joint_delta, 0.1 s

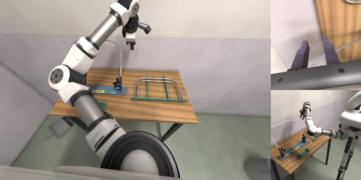R joints -55 100 60 94 97 98 50, 817 77 305, 47 1 -88, -88 -2 -47, 29. Torso joints 562. Base. Camera 247 7 550, 65 6 -76, 9 -100 0

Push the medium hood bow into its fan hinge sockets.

R534495529534503498434500 B500500500
